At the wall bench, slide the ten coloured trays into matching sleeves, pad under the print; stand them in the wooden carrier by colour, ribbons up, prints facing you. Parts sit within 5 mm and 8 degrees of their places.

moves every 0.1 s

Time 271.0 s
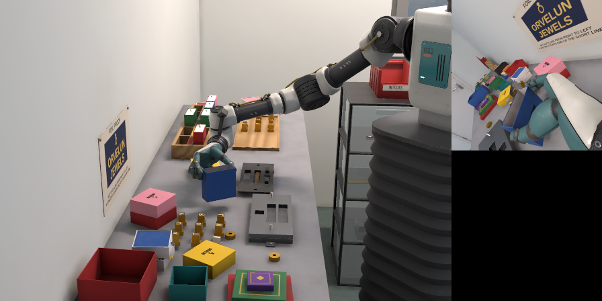C520 R493658646540523411409499458087t515497624i524598625m506598625r490543556l478541551e568615709

R501524499
R501516499t501507501i500496501m500497500
Rt500502500i500499500m500499500
R502501499t500499500i500501500m500501500
R501498500500500500500t500497500i500503500m500503500
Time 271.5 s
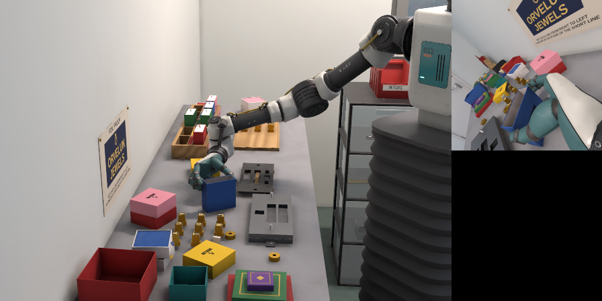C520 R493665645540523411409499458090t515495624i524599625m506599625r490543556l478541551e566618703

Rt500495500i500504500m500505500
Rt500491498i500507499m500507500r500500503l500499501
Rt500494499i500505499r500499504l501498505
Rr500498507l501499504
Rt500501500r500499504
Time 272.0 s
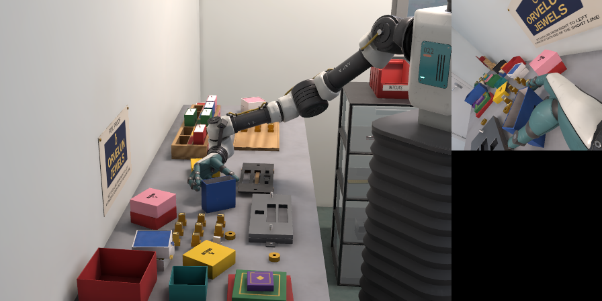C520 R493665645540523411409500458096t515486623i524606624m506606625r490541562l478540555e566618703

Rr500501503l500500502
Rt500501500i500499500r500500502
Rl500500502
Rr500500502
Rr500500502l501500502
hold
Rr500499501
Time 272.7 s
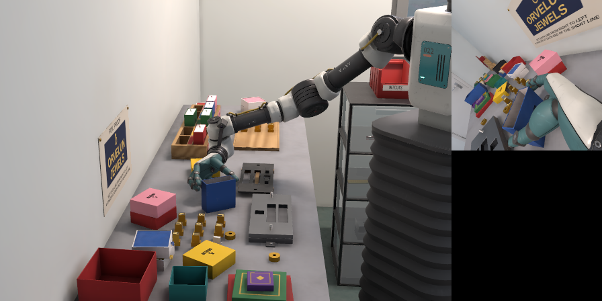C520 R493665645540523411409500458096t515488623i524605624m506606625r490541566l479540559e566618703

Rl500499501
R501497500
R499492505
R496485510
R494479509502499502500
R492476503505498505500
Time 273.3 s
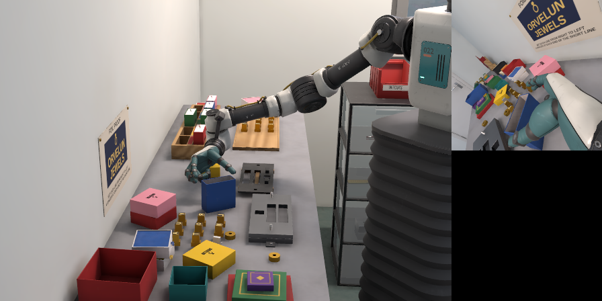C520 R490659649541525412409499458096t515488623i524605624m506606625r490540566l478539560e565616705

R489477485511496511500
R486479467517494517500
R485482455520492522500
R486485453520491524500
R486488452520490525500
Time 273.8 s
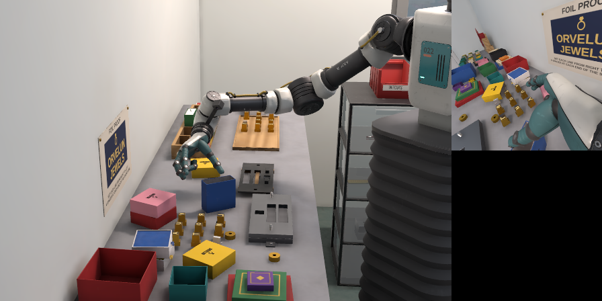C520 R483652631536563431419484444096t515488623i524605624m506606625r490540566l478539560e562616701

R487490452520489526500
R487492452520488527500
R488493453519488528500
R490494454518488528500
R491496454518487528500
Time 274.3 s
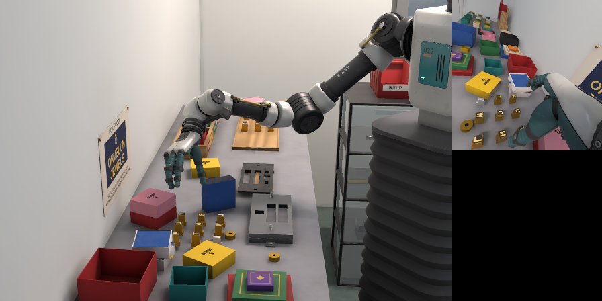C520 R475650608509592463445473421096t515488623i524605624m506606625r490540566l478539560e558622674

R491498455518487528500
R492499456517487529500
R492500457517487529500
R492501458517488529500
R493503459516488530500
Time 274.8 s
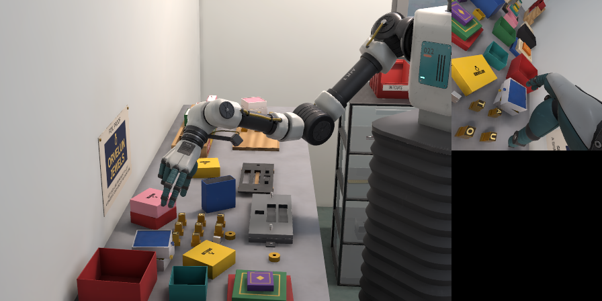C520 R468651586466593489478481404096t515488623i524605624m506606625r490540566l478539560e560622646

R494506459515488530500
R494508462515489528500
R494511466513490526500
R496512475510492520500
R498513485506495513500
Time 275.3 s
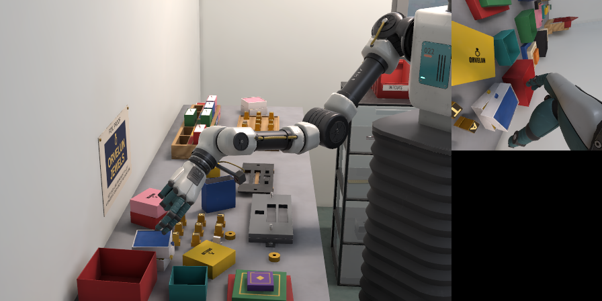C520 R463656570431572499500499400096t515488623i524605624m506606625r490540566l478539560e566619629

R499507493503498507500
hold
hold
hold
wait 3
R501499501
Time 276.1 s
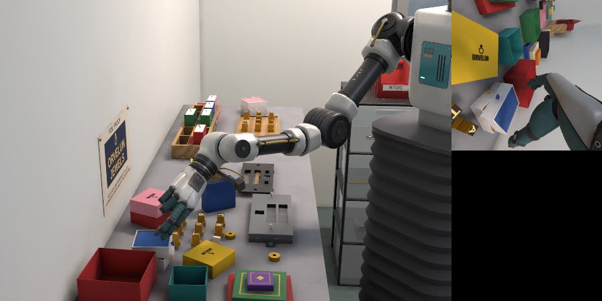C520 R463658569428569499501500400096t515488623i524605624m506606625r490540566l478539560e566619628

hold
hold
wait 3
R500506500500501500500
R498515500
R499520500
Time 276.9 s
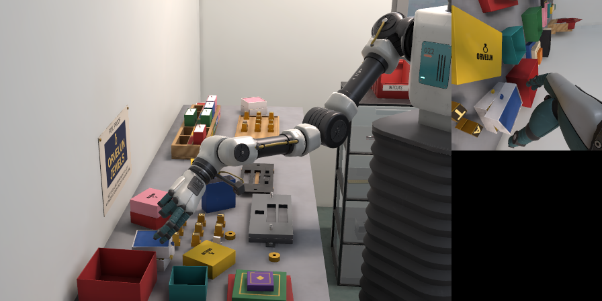C520 R462661569428570500500500400096t515488623i524605624m506606625r490540566l478539560e566618628

R500519501
R501517500
R501514500
R502507500
hold
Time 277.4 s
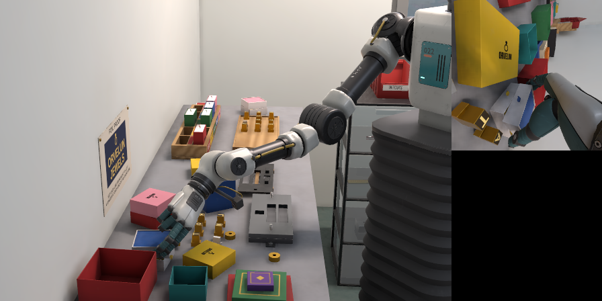C520 R462670569428570500500500400096t515488623i524605624m506606625r490540566l478539560e564616627

hold
R502498500t500510501i500493501m500494500
Rt500511501i500491501m500488500
Rt500510501i500492501m500487500
Rt500505500i500494500m500495500
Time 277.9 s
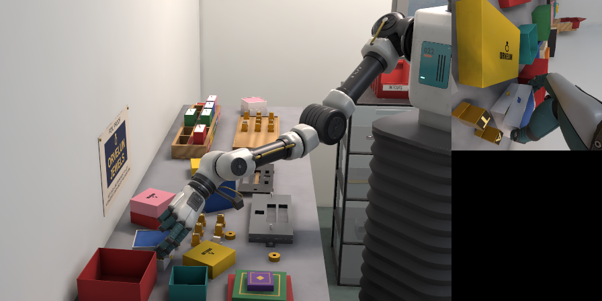C520 R462670569428570500500500400084t515498624i524596625m506596625r490540566l478539560e564616627

Rt500505501i500498500
Rt500511501i500497500m500497500r500500498l501500499
Rt500517501i499494501m500494500r500500497l501500497
Rt501517501i499492501m500493500
Ri499491501m500491500r500500497l501501497
Rt501514500m500492500r500500497l501501497
Ri500492501
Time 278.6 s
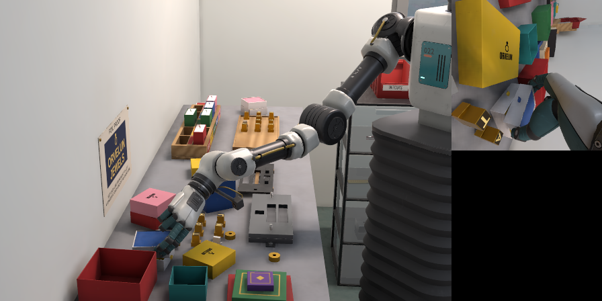C520 R462670569428570500500500400080t515501624i524595625m506596625r490540561l479540555e564616627

Rt501513500i500493501m500493500r500500497l500500498
R501494500t501511501i500495501m500495500l500500498
R501486500t500509501i499496501m500496500r500501497
R503477503499501499500t500507501i499497501m500497500l500501499
R504471507497502496500t500508501i500496501r500502499
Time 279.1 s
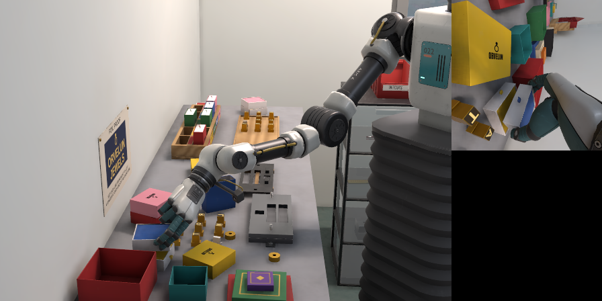C520 R462664570429570500499499400082t515500624i524596625m507596625r490541558l479540553e565618628

R506466516494504491500t500513501i500494501m500494500
R510462528489507484500t500517501i500491501m499492500r500501499
R514464538485510479500t500518500i499491501r500501499l500501499
R515468544482511476500r500501498
R515473545481511475500t501517500m500492500l500501499
